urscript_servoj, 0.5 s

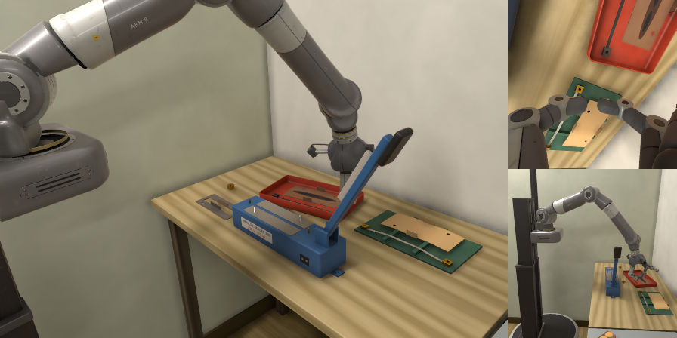R joints 26 61 6 79 -5 31 -55, 725 -240 105, 26 1 -97, 90 36 25, 13, tips 0 -20 158, 30 125 157, 0 17 160, -30 125 157. Torso joints 885. Base. Camera -112 -789 593, 61 69 -38, 72 -68 -8
servoj([0.4533, 1.0580, 0.1026, 1.3834, -0.0898, 0.5369, -0.9575])
rq_move(233)
set_thumb([0.000, -0.020, 0.158])
set_index([0.030, 0.125, 0.157])
set_middle([0.000, 0.017, 0.160])
set_ring([-0.030, 0.125, 0.157])
set_torso([0.885])
set_base([0.000, 0.000, 0.0000])

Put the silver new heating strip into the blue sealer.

servoj([0.4964, 1.1385, 0.0228, 1.2105, -0.0160, 0.6640, -0.7929])
rq_move(232)
set_middle([0.000, 0.017, 0.161])
set_ring([-0.030, 0.125, 0.156])
